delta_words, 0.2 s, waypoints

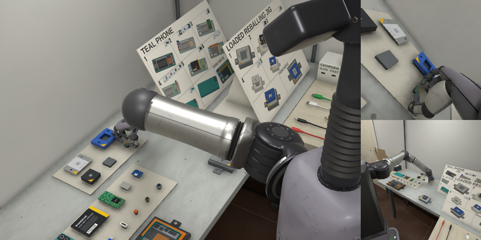R -215 888 1037, 0 100 0, -84 0 54, 14, tips 14 21 90, 15 58 91, 5 36 62, -8 34 55. Base. Camera 900, -3 61 79, 100 6 0

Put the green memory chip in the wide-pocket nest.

R right 0 close 7t500505500i500496500m500500500r500500499 B500500500
